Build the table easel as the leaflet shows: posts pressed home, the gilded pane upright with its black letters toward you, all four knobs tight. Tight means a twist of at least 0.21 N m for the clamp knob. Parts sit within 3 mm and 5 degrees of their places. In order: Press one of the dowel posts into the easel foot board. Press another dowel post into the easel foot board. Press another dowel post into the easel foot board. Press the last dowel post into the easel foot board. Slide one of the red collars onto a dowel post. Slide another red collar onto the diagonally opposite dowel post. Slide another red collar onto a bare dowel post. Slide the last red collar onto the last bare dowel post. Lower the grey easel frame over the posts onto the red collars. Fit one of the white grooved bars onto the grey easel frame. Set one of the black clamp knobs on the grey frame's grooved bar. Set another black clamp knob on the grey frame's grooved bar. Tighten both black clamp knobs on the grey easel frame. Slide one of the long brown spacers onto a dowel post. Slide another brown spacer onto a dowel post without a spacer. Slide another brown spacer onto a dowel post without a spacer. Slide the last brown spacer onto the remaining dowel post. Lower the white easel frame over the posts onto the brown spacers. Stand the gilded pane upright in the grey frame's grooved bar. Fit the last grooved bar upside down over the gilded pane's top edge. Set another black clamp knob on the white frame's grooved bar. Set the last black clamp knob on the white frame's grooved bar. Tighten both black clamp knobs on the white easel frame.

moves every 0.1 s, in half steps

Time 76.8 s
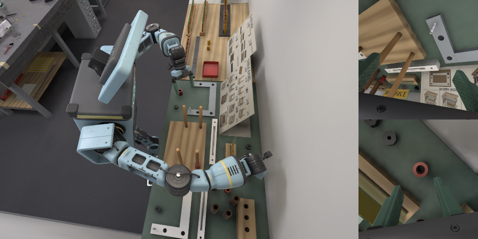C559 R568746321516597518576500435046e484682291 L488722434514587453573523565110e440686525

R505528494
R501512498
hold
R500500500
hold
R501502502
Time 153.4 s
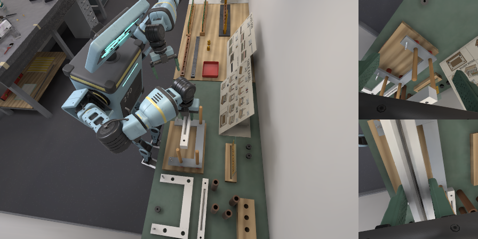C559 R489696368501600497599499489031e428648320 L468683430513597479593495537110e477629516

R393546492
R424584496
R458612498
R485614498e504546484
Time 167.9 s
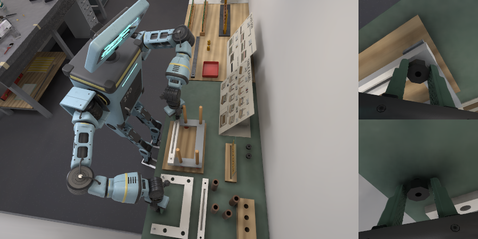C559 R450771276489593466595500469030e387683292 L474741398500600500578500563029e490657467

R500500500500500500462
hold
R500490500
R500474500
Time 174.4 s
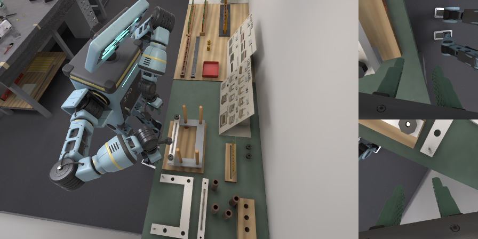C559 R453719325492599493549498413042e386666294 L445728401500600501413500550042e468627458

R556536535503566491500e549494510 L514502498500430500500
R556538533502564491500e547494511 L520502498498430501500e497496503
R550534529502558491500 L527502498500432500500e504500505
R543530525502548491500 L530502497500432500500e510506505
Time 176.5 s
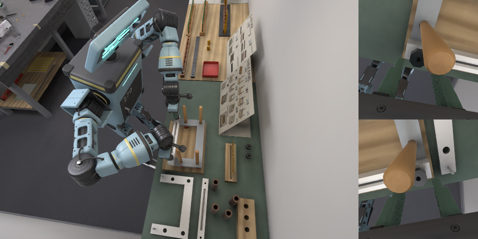C559 R468729335500600497490497401042e401665297 L474730397499600501490500401042e471629459

R500514500 L500512500
R500528500 L500526500e513518496
R500538500 L500538500e521530492
R502542499 L500542500e517530489
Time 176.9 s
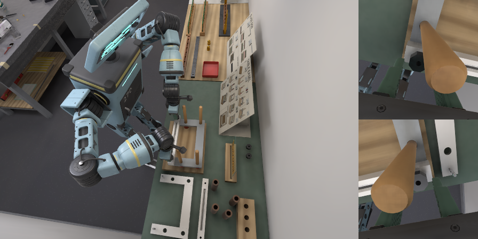C559 R468734335500600497490497401042e402667297 L474735397499600501489501401042e473633458

R500536500 L500538500e512522490
R500526500 L500526500e511518495
R500514500 L499512498e508512498
Le504506499
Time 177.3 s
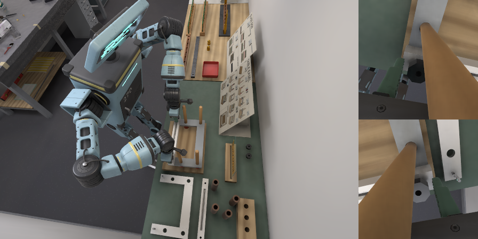C559 R468741335500600497490497400042e403669297 L474741397499600501489501401042e476637457

L500498500
hold
R500500500500500500460 L500502500500500500460
R500500500500500500460 L500502500500500500460
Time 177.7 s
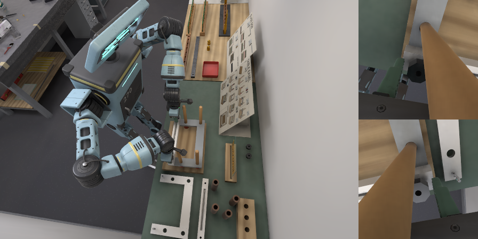C559 R468740335500600497490497400034e402669297 L474741397499600501489501401041e476637457

R500500500500500500466 L500500500500500500460
hold
R500500500500508500500 L500500500500508500500
R500500500500546500500 L500500500500546500500
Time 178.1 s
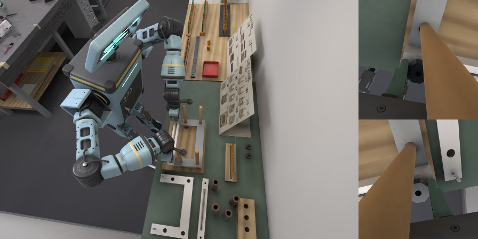C559 R468740335500600497488497401029e402669297 L474741397499600501487501401029e476637457

R500500500500586500500 L500500500500586500500
R500500500500604500500 L500500500500604500500
R500500500500592500514e500498500 L500500500500592500514
R500500500500518500511 L500498500500518500511
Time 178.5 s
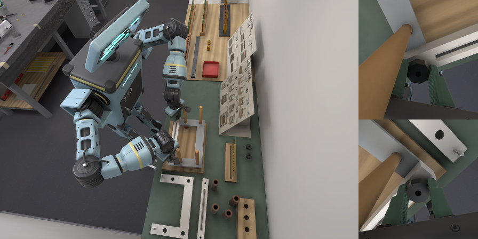C559 R468740335500600497429498430037e402670297 L474741397499600501428500431035e482643461

R500500500500436500500 L500500500500436500500
R500500500500398500500e498500499 L500500500500398500500
R500500500500392500500 L500500500500392500500
R500500500500392500500e498496501 L500500500500392500500e462466476
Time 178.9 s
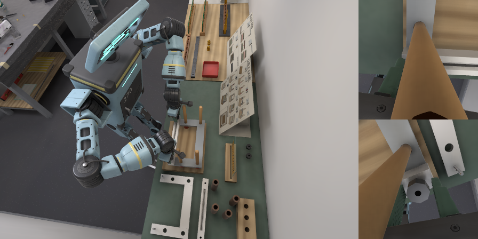C559 R468740335500600497483497402040e402670297 L474741397499600501482501402040e477639458

R500500500500392500500 L500500500500392500500
R500500500500394500500 L499498498499394498500e475480485
R498502501500400500460 L498502501500402500460e496500495
R500500500502436499500 L501500502500436500500e505504503
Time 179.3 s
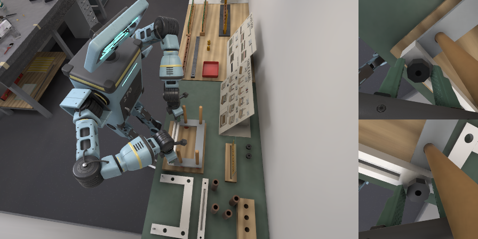C559 R468740335501600497558497419040e402670297 L474741397499600500557501418036e472634454

R500500500500476500500 L502498499500476500500
R500498500500496500500 L502498499
R500500500500506500500 L500498500500506500500
R500500500500542500500 L498500501500542500500e529520519
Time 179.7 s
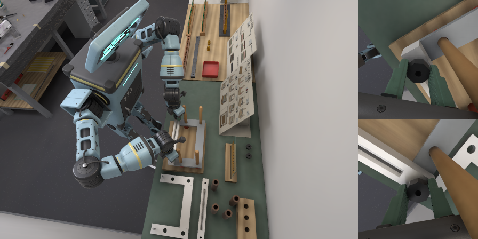C559 R468740335500600498565498424030e402670297 L474741397499600501564501423030e473635455

R500500500500584500500 L498500501500584500500
R502500499500604500500e501492502 L501500502500604500500
R500498500500608500500 L500498500500606500500
R500500500500608500500 L500498500500606500500
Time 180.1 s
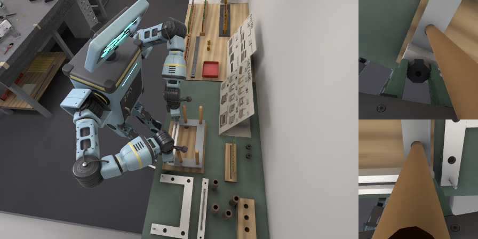C559 R468740335500600497500497400030e402669297 L474741397499600501499501400030e480642460

R500500500500608500500 L500500500500608500500
R500500500500608500500e500496500 L500500500500610500500
R500500500500598500514 L500500500500598500514
R500498500500526500510 L500498500500526500510
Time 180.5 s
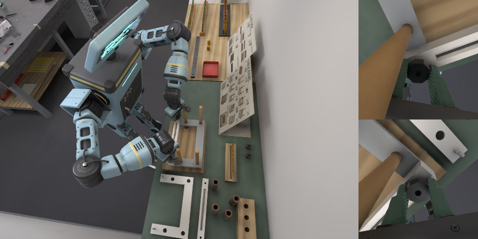C559 R468741335500600497429498430032e402669297 L474741397500600501428500431032e485648463

R500498500500442500500 L500498500500442500500
R500500500500400500500e500498500 L498500501500400500500
R500502500500392500500 L498502501500392500500
R500500500500392500500 L500500500500392500500e474468483
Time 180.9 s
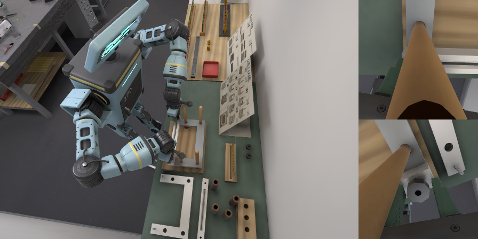C559 R468740335500600497481497402040e402670297 L474741397500600501479501402040e482644461

R500500500500392500500 L500500500500392500500
R500500500500392500500e500498500 L500500500500392500500
R500500500500396500460 L500500500500396500460
R500500500500432500500 L502498499500432500500
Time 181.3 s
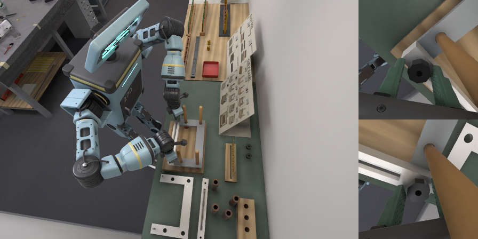C559 R468740335500600497550497413039e402670297 L474741397500600501549501413040e476638457

hold
R500500500500496500500
R500500500500506500500 L500500500500506500500
R499500498500542500500 L500500500500540500500
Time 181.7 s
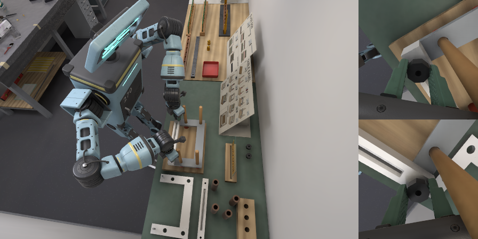C559 R468740335501600498565498424031e402670297 L474741397500600501564501423031e475637457

R499500498500584500500e500496500 L498500501500582500500
R500500500500604500500 L500500500500604500500
R500500500500608500500 L501500502500608500500
R500500500500608500500e501496502 L500500500500608500500
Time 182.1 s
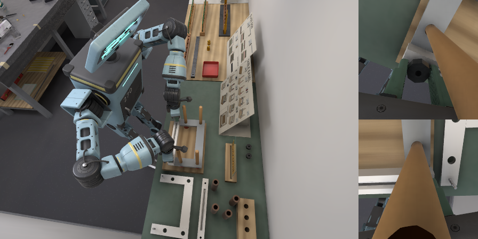C559 R468740335500600497500497400031e402670297 L474741397500600501499501400031e481643461

R500500500500608500500 L500500500500608500500
R500500500500608500500 L500500500500608500500
R500502500500598500514 L500500500500598500515
R500500500500526500509e500496500 L500498500500526500509
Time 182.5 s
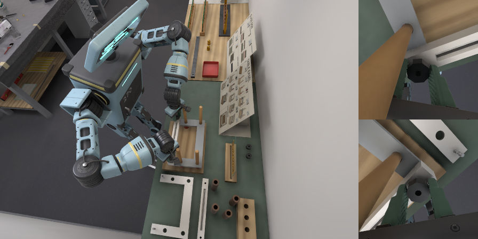C559 R468740335500600497435498424031e402670297 L474741397500600501434500425031e486649464

R500500500500442500500 L500500500500442500500e486480489
R500500500500400500500 L498500501500402500500
R500500500500392500500 L498500499500392500500
R500500500500392500500e498500499 L500500500500392500500
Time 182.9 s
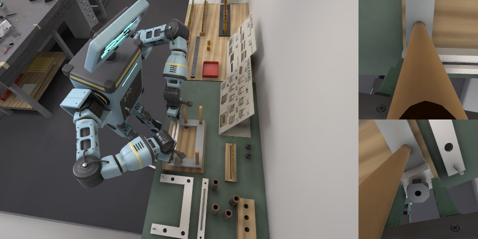C559 R468740335500600497481497402040e402670297 L474741397499600501480501402040e482644461

R500500500500392500500 L502500499500392500500
R500498500500392500500e498500499 L500500500500392500500
R500500500500396500460 L500500500500396500460
R500500500500432500500 L500498500500432500500
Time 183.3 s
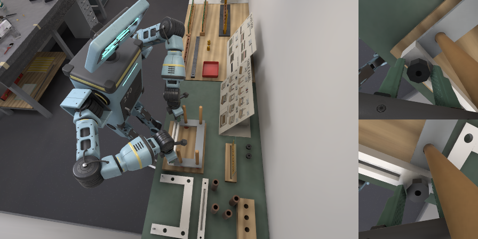C559 R468740335500600497550497413039e402670297 L474741397499600500549501413040e477638458

L500498500
R500500500500496500500
R500500500500504500500 L500500500500506500500
R500500500500542500500e501492502 L500500500500542500500
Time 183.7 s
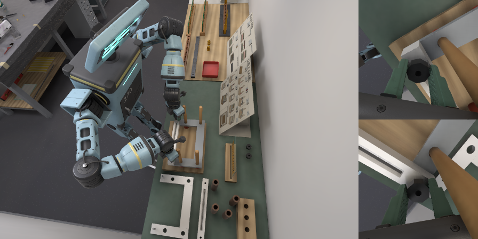C559 R468740335501600497566498425031e402671297 L474741397500600500564501423031e476637457

R500500500500584500500 L500500500500584500500
R500500500500604500500 L500500500500604500500
R500500500500608500500 L500500500500606500500
R500500500500608500500e500496500 L500500500500608500500
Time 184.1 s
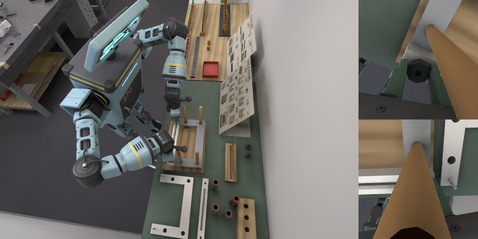C559 R468740335500600497500497400031e402670297 L474741397499600500499500400031e482643461

R500500500500608500500 L500500500500608500500
R500500500500608500500 L500500500500608500500
R500500500500598500514e500496500 L500498500500598500515e513520509
R500500500500526500509 L500498500500526500509
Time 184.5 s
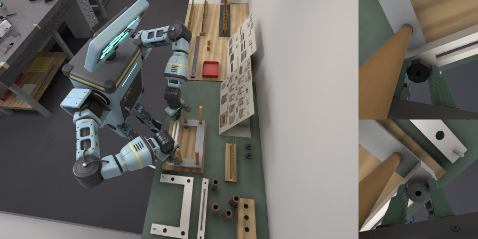C559 R468740335500600497429498429031e402669297 L474741397499600501428500431039e486649464

R500500500500442500500 L498500501500442500500
R500500500500402500500e498500499 L498502501500400500500
R500500500500392500500 L500500500500392500500
R500500500500392500500 L500500500500392500500
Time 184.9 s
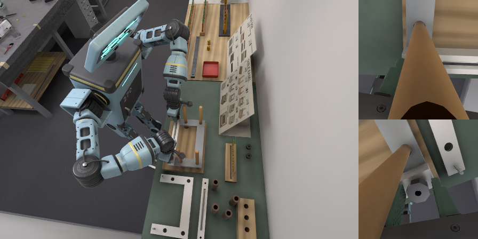C559 R468740335500600497481497402040e402670297 L474741397499600500480500402040e483645462

R500500500500392500500e498500499 L500500500500392500500e471468479
R500500500500392500500 L500500500500392500500
R500500500500396500460 L500498500500396500460
R500502500500432500500 L500500500500432500500
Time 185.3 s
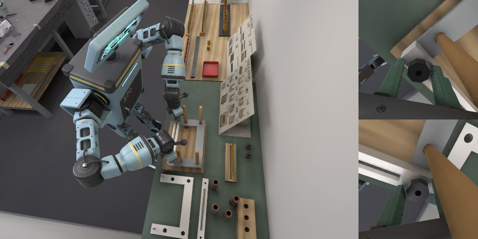C559 R468740335500600497558498418038e402670297 L474741397500600500557500418040e477638458

R500500500
R500498500500496500500
hold
hold
L500500500500500500500
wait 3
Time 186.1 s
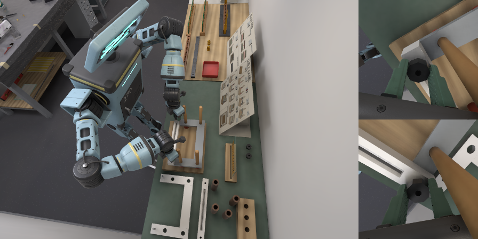C559 R468740335500600497566498425030e402671297 L474741397500600500565500424030e476637457

R500496500500546500500e500494500 L500500500500546500500
R500498500500592500500 L500500500500590500500
R502498499502606499500e498492501 L501502502500606500500
R500498500502608499500 L501500502502608499500
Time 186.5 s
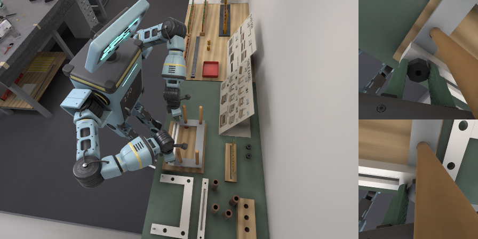C559 R468740335500600498519497402030e402670297 L474741397500600500517500401030e480642460

R500498500500608500500 L501500502502608499500
R500500500500608500500 L500502500500608500500
R500498500500608500500 L500502500501608502500
R500498500500594500515e502494501 L501502502502594501515
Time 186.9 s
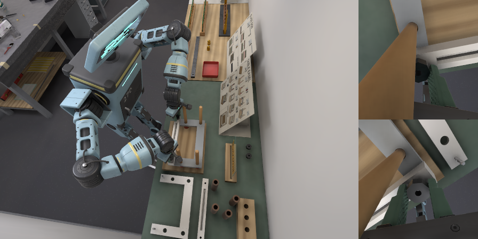C559 R468740335501600497441498419030e402670297 L474741397499600500440500420030e486648464

R500498500500518500510 L498502501502518499510e499500498
R498498501501436502500 L498500501500436500500
R498500501501398502500 L499498498500398500500
R500502500500392500500e500502500 L500502500500392500500
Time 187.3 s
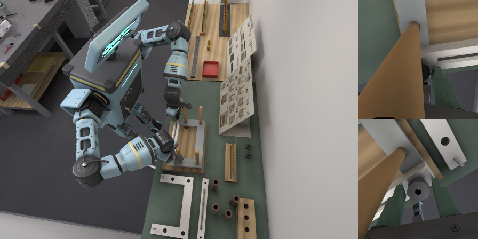C559 R468740335500600497463497407040e402670297 L474741397499600501462500408040e484647463

R502500499500392500500 L502500499500392500500
R500500500500392500500 L500498500500392500500e471466481
R498502501500392500500e498500499 L498500501500392500500
R498500501500400500460 L498500501500400500460
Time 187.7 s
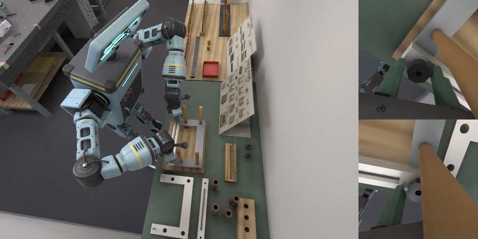C559 R468740335500600497543497410040e402670297 L474741397499600501542501409040e478640459

R500498500500436500500 L500498500500436500500
hold
hold
R502500499500508500500 L502500499500508500500
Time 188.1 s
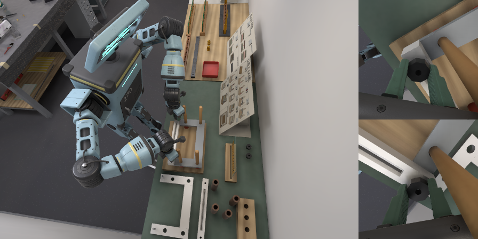C559 R468740335500600497566498425029e402670297 L474741397499600500565501424029e476638457

R502500499500546500500 L500500500500546500500
R500500500500586500500 L500500500500586500500
R500500500500604500500e498492501 L501500502500604500500
R500500500500608500500 L500500500500608500500
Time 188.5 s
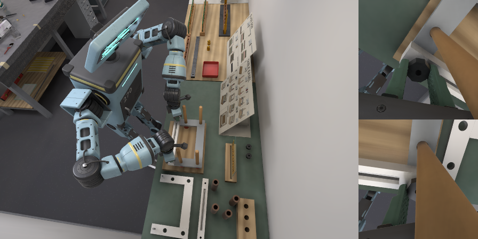C559 R468740335500600497519497402029e402670297 L474741397499600500517501402029e481642460

R500500500500610500500 L500500500500608500500
R500500500500608500500 L500500500500608500500
R500500500500608500500e500496500 L500500500500608500500
R500500500500594500515 L500500500500594500515
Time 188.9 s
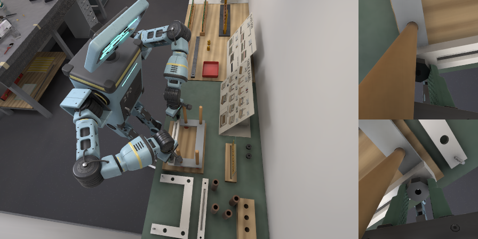C559 R468740335500600497441498419029e402669297 L474741397499600501440500420029e486649464

R500500500500518500511 L500500500500518500511
R500500500500436500500 L500500500500436500500e487480491
R499500498500398500500 L498500499500398500500
R500500500500392500500e498498499 L498498499500392500500
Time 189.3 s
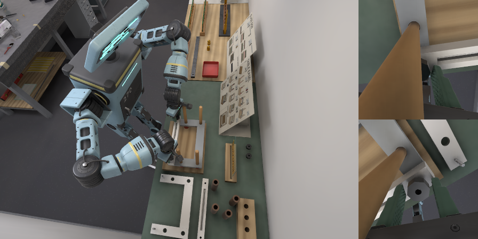C559 R468740335500600497463497407040e402670297 L474741397499600501462500408040e484646463

R500502500500392500500 L500500500500392500500
R501500502500390500500 L501500502500392500500
R500500500500392500500e498500499 L500500500500392500500
R500500500500400500460 L500500500500398500460e469468480
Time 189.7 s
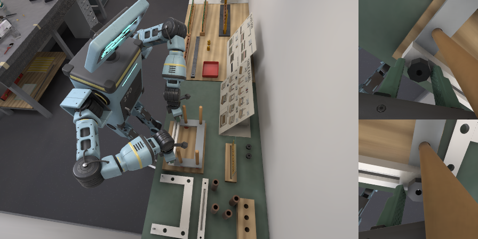C559 R468740335500600497543497410040e402670297 L474741397499600501542501409040e479641459

R500500500502436499500 L500498500500436500500
L500498500
R500500500500498500500
R499500498500508500500 L500500500500508500500
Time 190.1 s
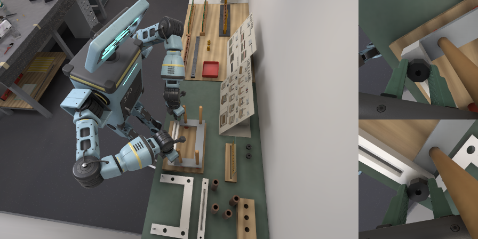C559 R468740335501600498567498425030e402670297 L474741397499600500565501424030e476638457

R499500498500546500500 L500500500500546500500
R499500498500588500500 L500500500500586500500
R500500500500606500500e502496501 L501500502500604500500
R500500500500608500500 L500500500500608500500
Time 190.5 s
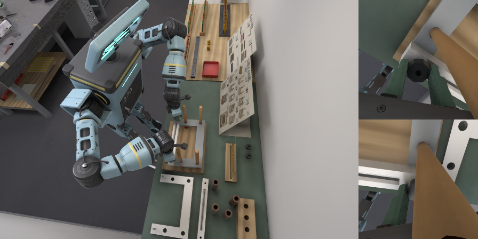C559 R468740335501600497518497402030e402670297 L474741397500600500517500401030e481642460

R500500500500608500500 L500500500500608500500
R500500500500608500500e501494502 L500500500500608500500
R500500500500608500500 L500498500500608500500
R500500500500594500514 L500500500500594500515
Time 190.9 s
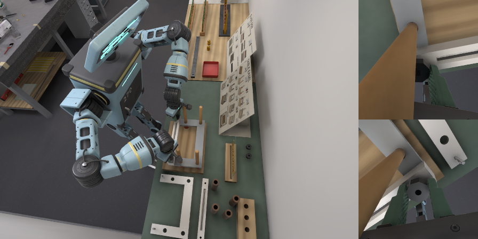C559 R468740335500600497449498414030e402669297 L474741397499600501448500415030e486649464

R500500500500518500510 L498502501500518500510
R500498500500436500500e500498500 L498498501500436500500
R500500500500398500500 L500498500500398500500e481472485
R500500500500390500500 L500500500500392500500
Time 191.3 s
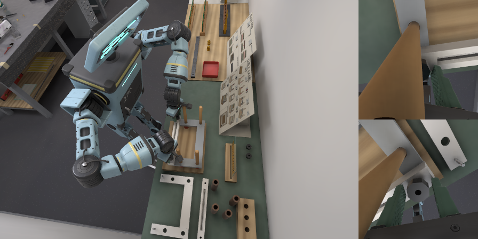C559 R468740335500600497463498407040e402669297 L474741397499600501462500408040e484647463

R500500500500392500500 L500500500500392500500
R500500500500392500500e498500499 L500500500500392500500
R500500500500392500500 L500500500500392500500
R500500500500398500460 L500500500500398500460e469468480
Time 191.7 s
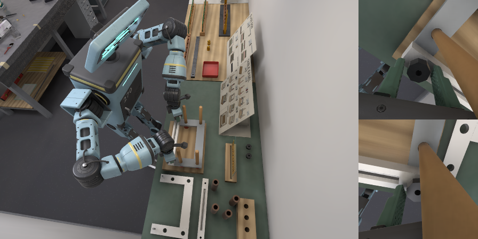C559 R468740335500600497543497410040e402670297 L474741397499600501542501409040e480641460

R500500500500436500500 L500500500500436500500
hold
L500500500
R500500500500508500500 L500500500500508500500
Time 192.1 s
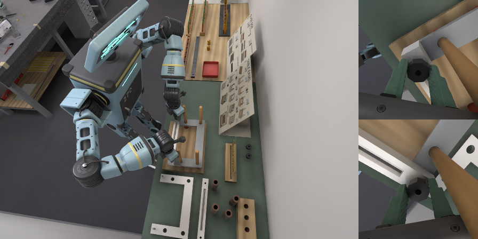C559 R468740335500600497566498425031e402670297 L474741397500600500565501424031e477638458

R500500500500546500500 L500500500500546500500
R500500500500586500500e500496500 L500500500500586500500
R500500500500604500500 L500500500500604500500
R500500500500608500500e500494500 L500500500500608500500
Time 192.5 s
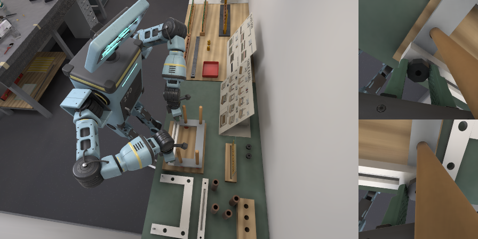C559 R468740335500600497519497402031e402670297 L474741397500600500517500402031e481642460

R500500500500608500500 L500500500500608500500
R500500500500608500500 L500500500500608500500
R500500500500608500500e501496502 L500500500500608500500
R500500500500594500514 L500500500500594500514
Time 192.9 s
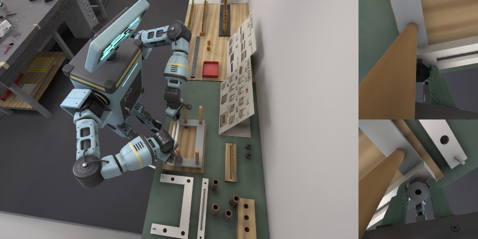C559 R468740335500600497441498419031e402669297 L474741397499600500440500420031e486649464

R500500500500518500509 L500500500500518500509
R500500500500436500500 L498500501500436500500
R499500498500398500500e498500499 L498498501500398500500e481470485
R498502501500392500500 L500500500500392500500
